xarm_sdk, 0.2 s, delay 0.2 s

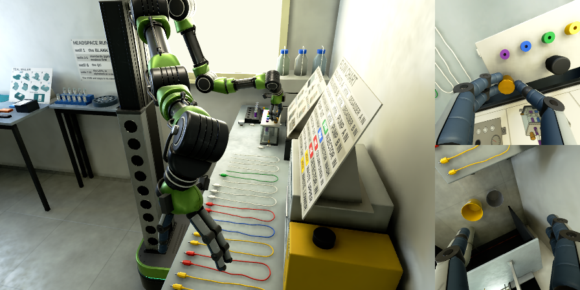R 341 -878 322, 17 -27 -95, 91 -33 26, 126, tips 0 -75 146, 12 74 147, -12 74 147. L 564 205 157, -1 -1 -100, 51 86 -2, 19, tips 0 19 145, 12 -16 146, -12 -18 146. Base. Camera 458 -1247 757, -13 87 -47, 99 13 -3
right.set_servo_cartesian([341.1, -878.3, 322.4, 164.9, 10.9, 67.1])
right.set_gripper_position(850)
right.move_thumb(0.0, -74.8, 145.6)
right.move_index(11.5, 73.6, 146.7)
right.move_middle(-11.5, 73.6, 146.7)
left.set_servo_cartesian([564.5, 205.3, 156.6, -179.1, -0.2, 149.0])
left.set_gripper_position(128)
left.move_thumb(0.0, 18.7, 145.0)
left.move_index(11.5, -16.4, 146.5)
left.move_middle(-11.5, -18.4, 146.3)
base.move(0.0, 0.0, 0.0)

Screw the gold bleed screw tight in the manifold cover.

right.set_servo_cartesian([341.6, -878.6, 322.2, 164.9, 10.9, 67.1])
left.set_servo_cartesian([565.4, 204.6, 157.0, -179.7, 0.2, 99.1])
left.set_gripper_position(21)
left.move_thumb(0.0, 1.6, 137.9)
left.move_index(11.5, -4.2, 141.3)
left.move_middle(-11.5, -3.9, 141.1)
base.move(-0.1, 0.1, 0.0)
